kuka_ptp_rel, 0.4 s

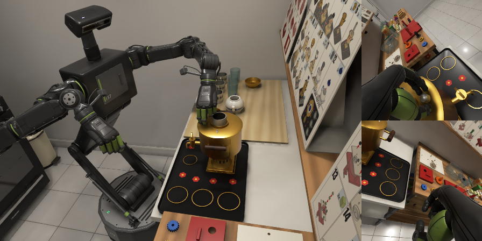R joints 98 81 -76 133 -102 83 -129, 392 -301 256, 0 0 -100, 100 0 0, 8, tips 17 31 106, 18 64 108, 7 43 74, -10 41 66, -22 39 60. L joints 99 24 -90 71 111 -61 -26, 569 19 237, 1 0 -100, -33 94 0, 24, tips 15 -26 125, 24 -65 125, 6 -65 125, -10 -42 57, -22 -41 52. Torso joints 377. Base. Camera 1024 -708 827, -51 65 -56, 83 55 -12

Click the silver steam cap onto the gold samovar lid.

R: GRIP(7.7)
L: PTP_REL {A1 0.37, A2 0.03, A3 0.27, A4 -0.14, A5 0.17, A6 -0.52, A7 0.03}
L: GRIP(26.2)
L: SET_thumb({thumb_x 0.0, thumb_y -2.2, thumb_z -0.1})
L: SET_middle({middle_x 0.0, middle_y 1.3, middle_z 0.0})
L: SET_ring({ring_x 0.1, ring_y 0.7, ring_z 4.8})
L: SET_little({little_x 0.8, little_y 1.1, little_z 3.2})
